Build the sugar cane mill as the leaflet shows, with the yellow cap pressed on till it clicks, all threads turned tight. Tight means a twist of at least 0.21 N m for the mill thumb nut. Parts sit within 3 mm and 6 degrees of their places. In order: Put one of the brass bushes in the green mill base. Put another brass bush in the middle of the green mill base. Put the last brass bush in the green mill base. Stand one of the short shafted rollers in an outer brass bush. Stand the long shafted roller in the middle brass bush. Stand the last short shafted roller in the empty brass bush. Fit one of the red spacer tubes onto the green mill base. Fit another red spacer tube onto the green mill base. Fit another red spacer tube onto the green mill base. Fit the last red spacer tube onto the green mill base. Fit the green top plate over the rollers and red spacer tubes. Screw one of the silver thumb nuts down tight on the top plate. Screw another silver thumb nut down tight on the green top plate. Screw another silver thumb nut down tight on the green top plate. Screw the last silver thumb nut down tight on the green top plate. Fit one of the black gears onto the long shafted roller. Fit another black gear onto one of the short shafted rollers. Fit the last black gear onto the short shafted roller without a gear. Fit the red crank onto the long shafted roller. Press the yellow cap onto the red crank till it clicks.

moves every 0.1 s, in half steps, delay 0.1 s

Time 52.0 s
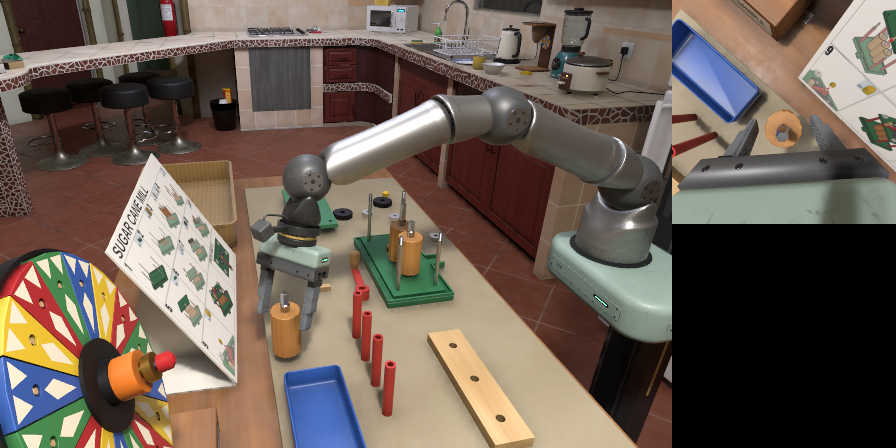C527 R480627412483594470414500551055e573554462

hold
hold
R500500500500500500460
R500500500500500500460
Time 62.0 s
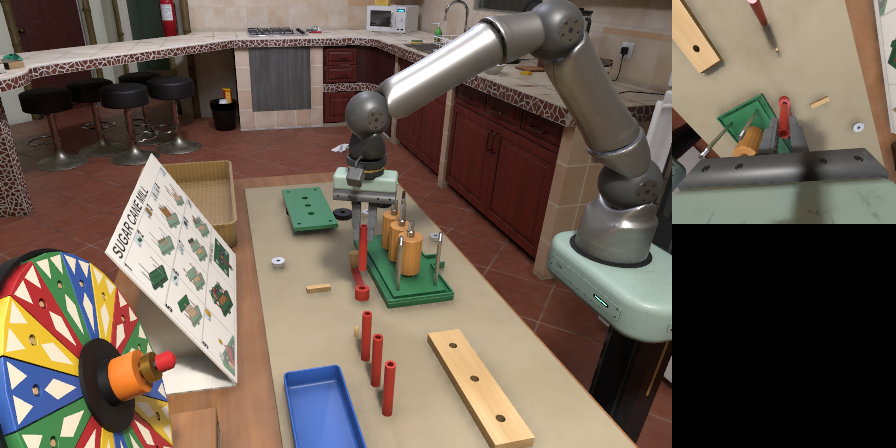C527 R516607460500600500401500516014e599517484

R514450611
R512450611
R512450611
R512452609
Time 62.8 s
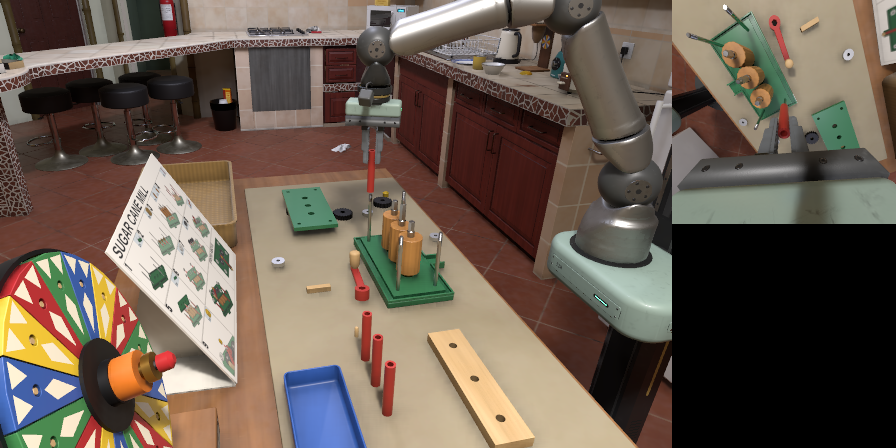C527 R521588505500600500401500516014e609511498

R501514510
hold
hold
hold
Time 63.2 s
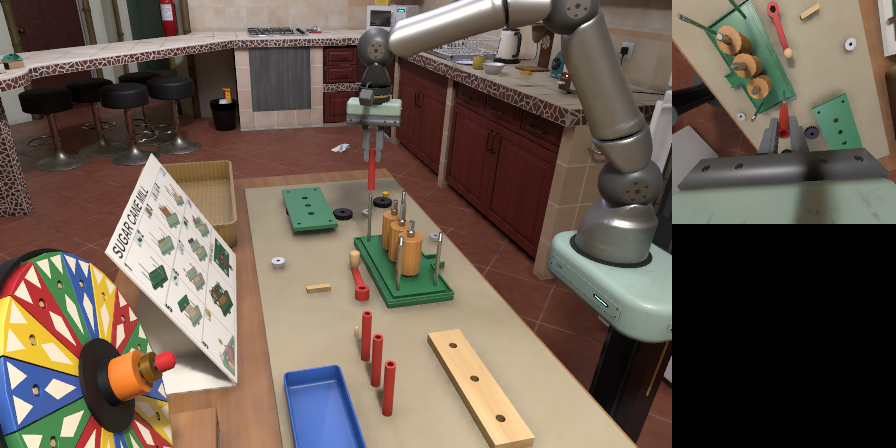C527 R521590507500600500401500516014e609511499

R500508500
R500516500
R500518500
R500516500
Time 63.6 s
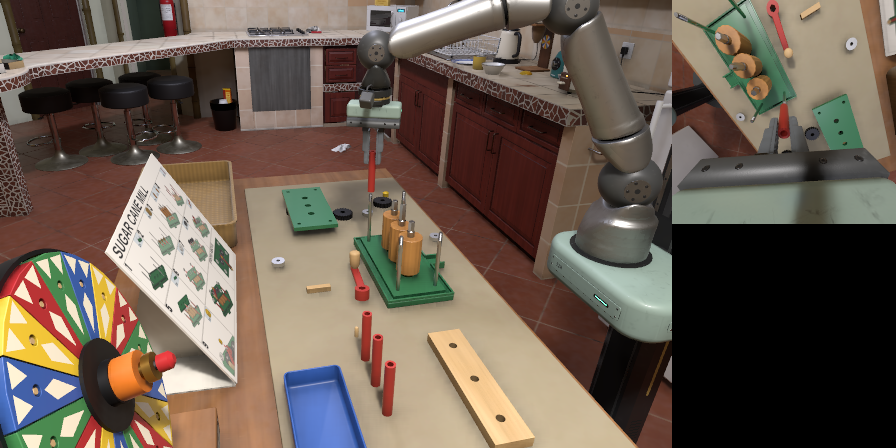C527 R521592507500600500401500516014e608511499

hold
hold
R500500498
hold
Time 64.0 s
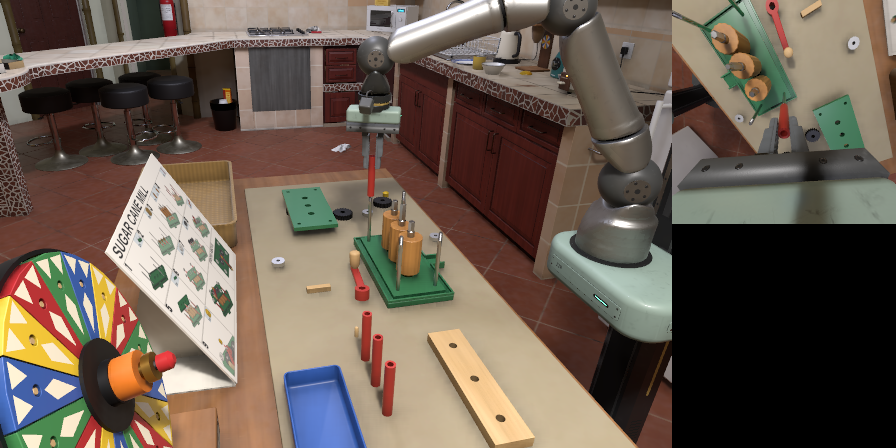C527 R521594507500600500401500516014e608511499

R500500500
hold
R500514500
R500538500
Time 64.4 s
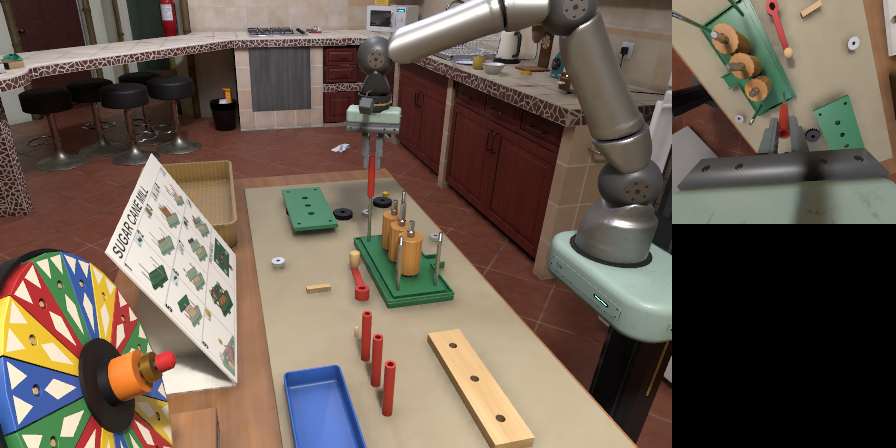C527 R521595507500600500401500516014e608512499

R500562500
R500578500
R500580500
R500578500
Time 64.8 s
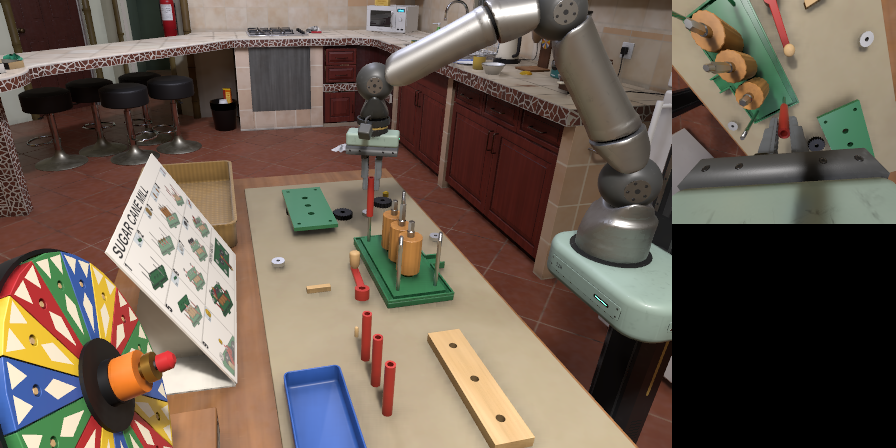C527 R521611507500600500401500516014e603515500

R500568500
R500554500
R502534500500500500516
hold
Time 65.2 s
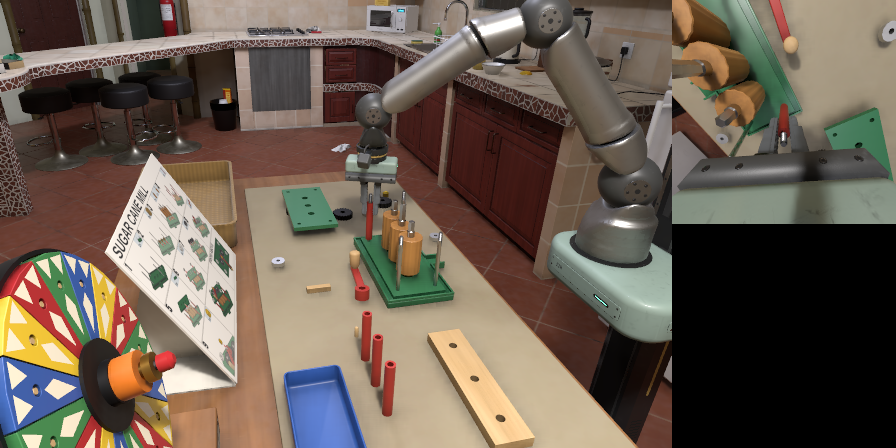C527 R521623507500600500401500516020e599518501

R500502500
hold
hold
hold
R500472500
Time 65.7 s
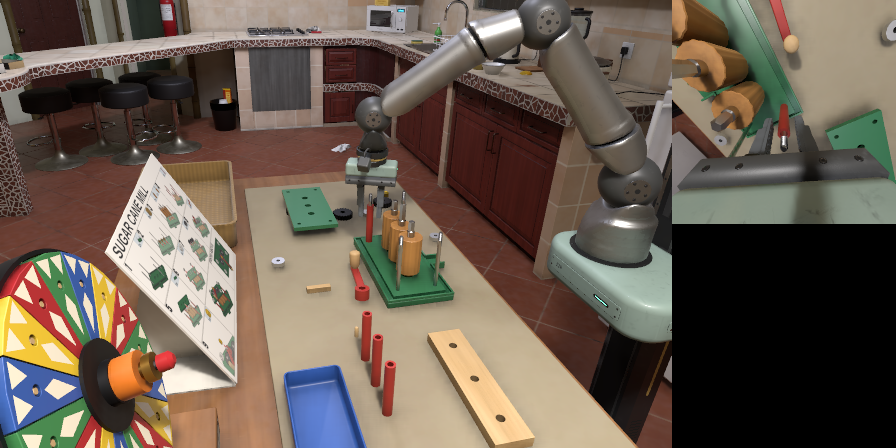C527 R521623507500600500401500516030e598518501

R500446498
R501430492
R499432480
R495448448
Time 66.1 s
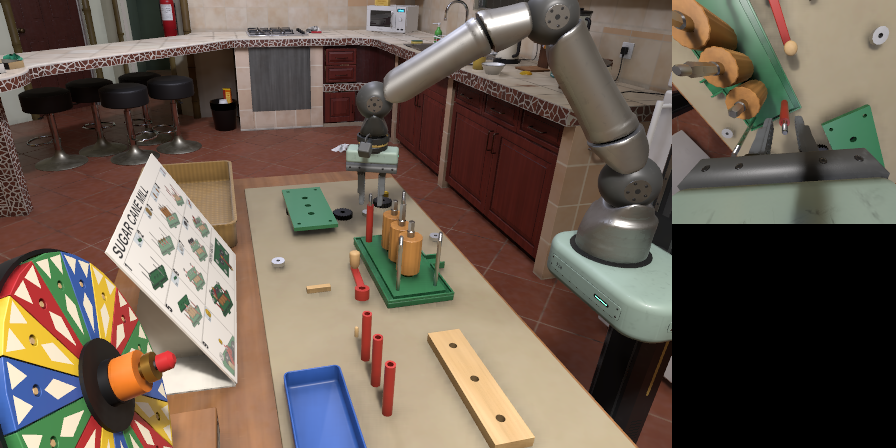C527 R521611506500600500401500516030e604514499

R493472416
R493494396
R494508388500500500503
R493516382
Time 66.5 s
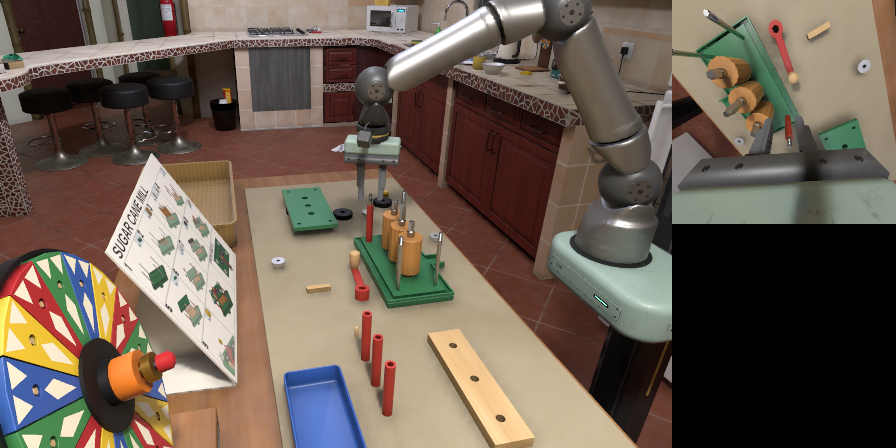C527 R520606487500600500401500516030e603514492

R491518382
R491516384
R493516382
R493516382
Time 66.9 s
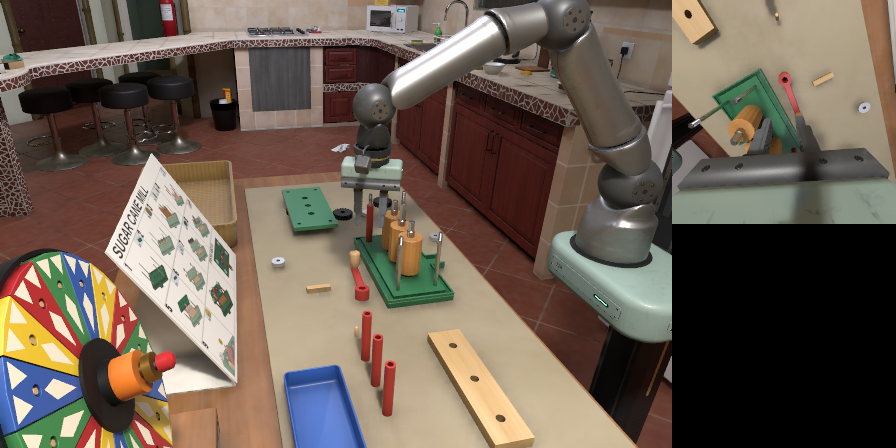C527 R518610458500600500401500516033e598518482

R491516384500500500503
R491516384
R493516384
R493516386e480538436
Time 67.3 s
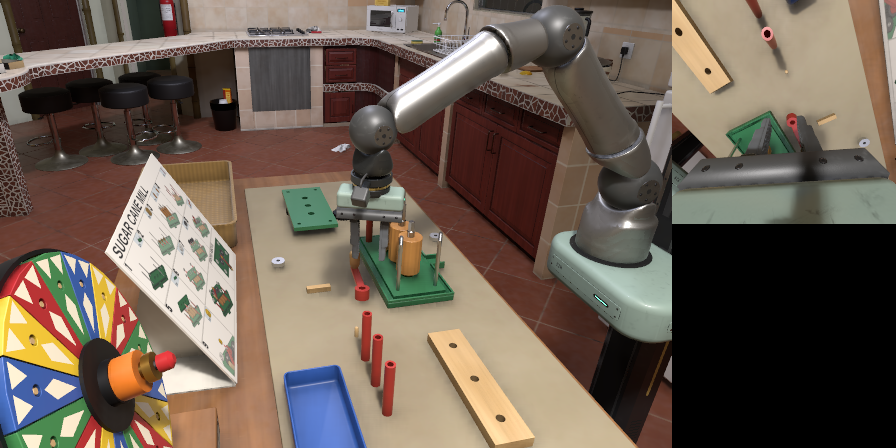C527 R516613435500600500401500516036e592525470

R492516394
R495514414
R497512442
R498506472
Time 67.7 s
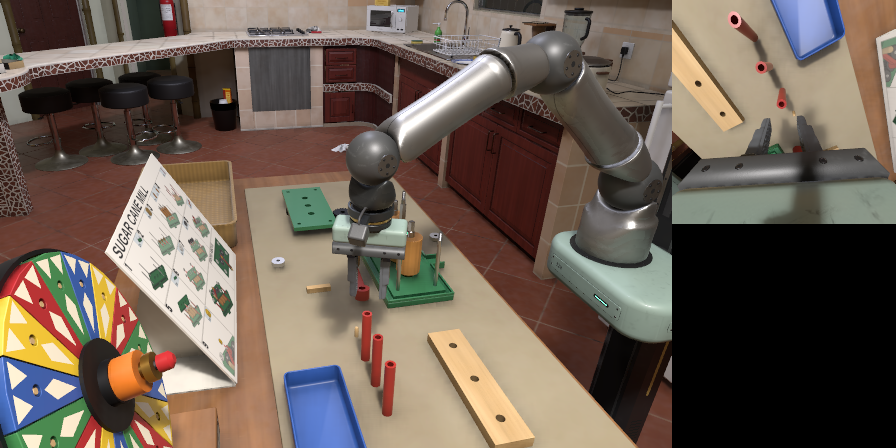C527 R515617414500600501401500517036e588533459

R499502492
hold
hold
hold
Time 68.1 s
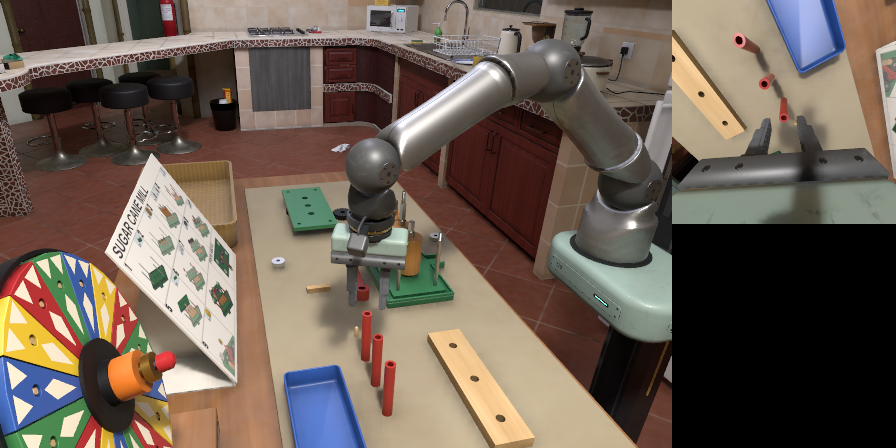C527 R515617412500600500401500516036e588534458

R500522500
R500544500
R500552500
R502544502500500500485
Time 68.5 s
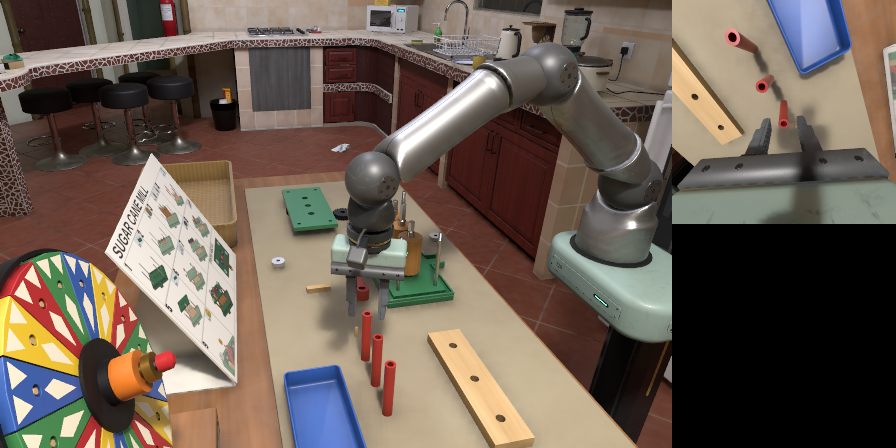C527 R515625412500600500401500517036e586536458

R500526500
R500510500
R500504500
hold
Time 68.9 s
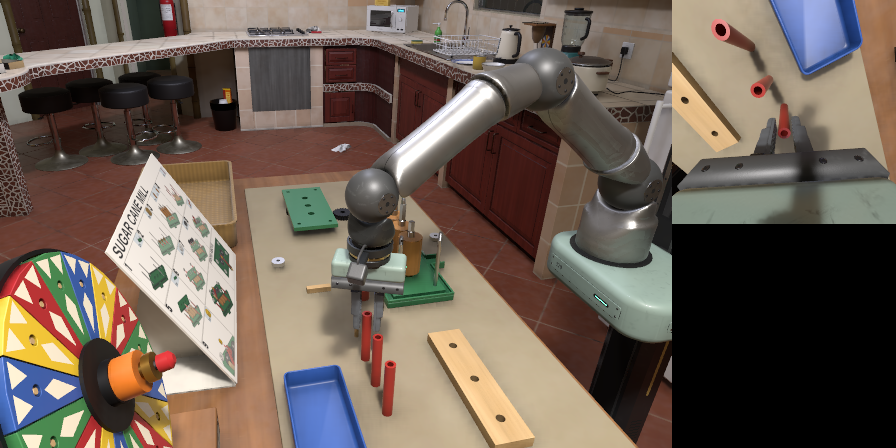C527 R515628412500600500401500517021e586537457

R500500500500500500479
hold
hold
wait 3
R500472500
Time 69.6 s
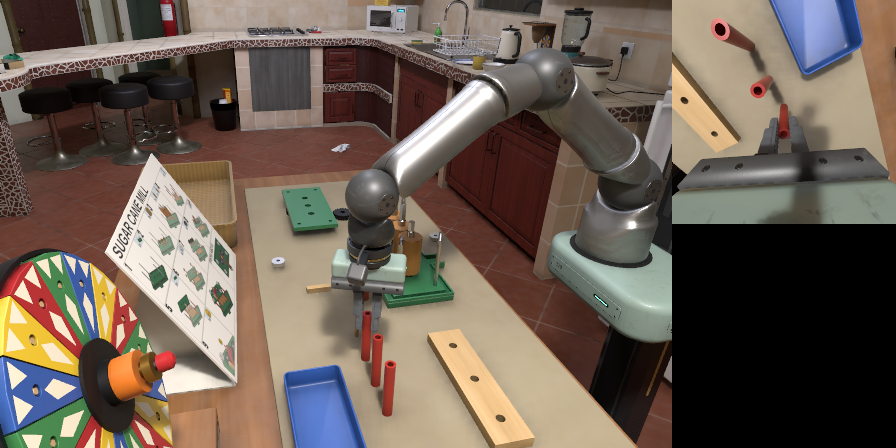C527 R515629412500600500401500517014e586537457

R500446502
R501430510
R505426522
R513428551
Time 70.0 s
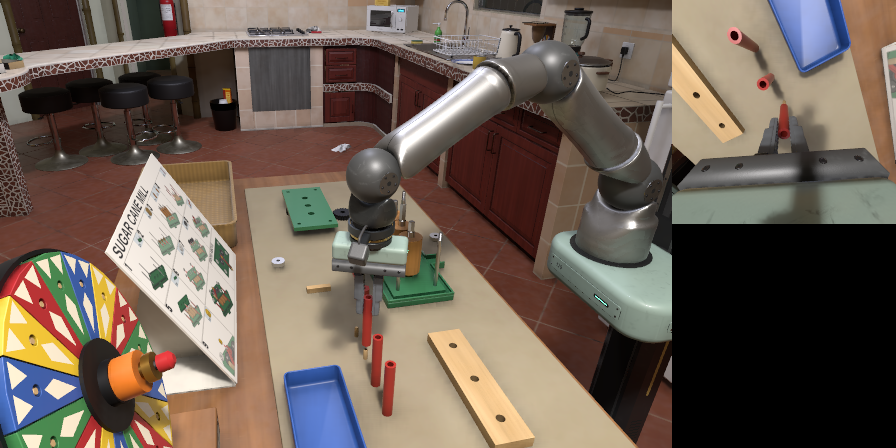C527 R515617413500600500401500517014e589531460

R522436580
R525442598
R527446603
R528448605
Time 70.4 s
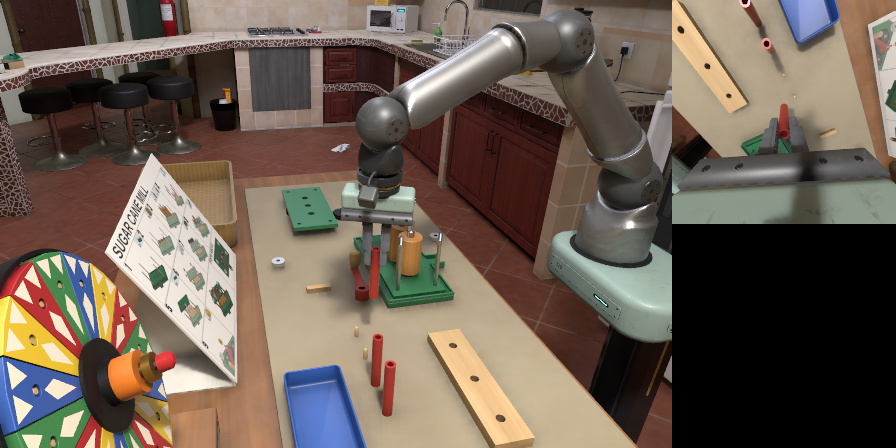C527 R520603431500600500401500517014e599519472

R528448605
R525448604
R525448604
R525448604
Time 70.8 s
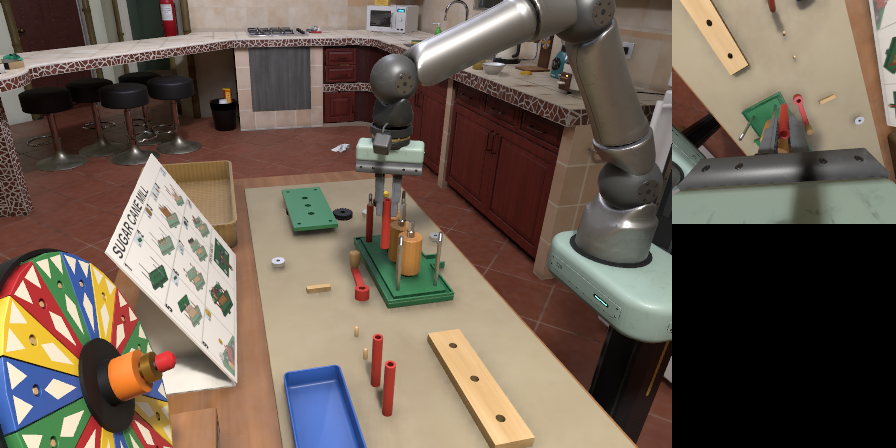C527 R526592454500600500401500516014e611510483

R528448605
R528448605
R527448603
R525448604
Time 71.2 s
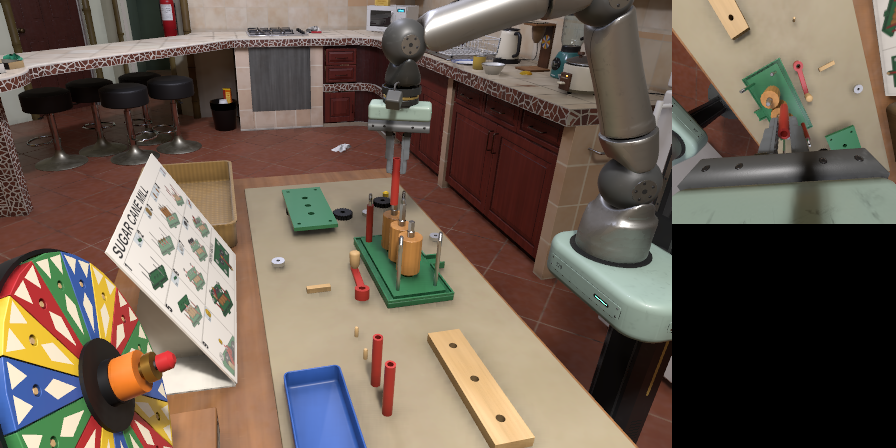C527 R532580478500600500401500516014e621505489

R526448606
R525454604
R525466600
R520496580
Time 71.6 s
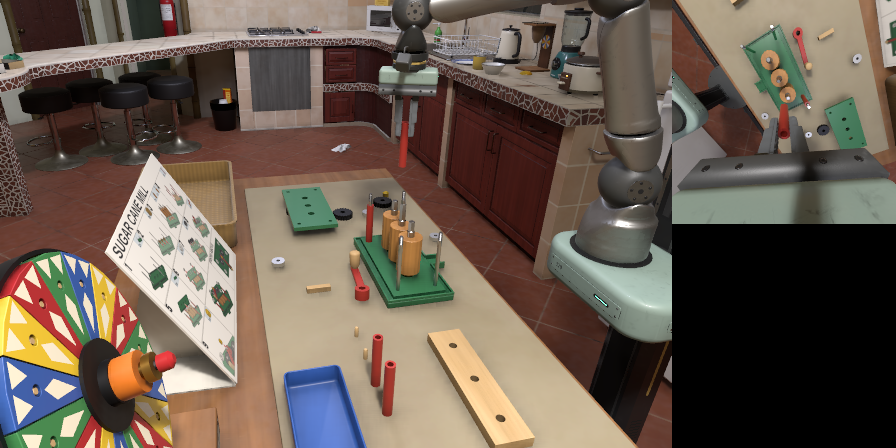C527 R538570501500600500401500516014e628503494

R516528558
R508566531
R502588512
R500582502
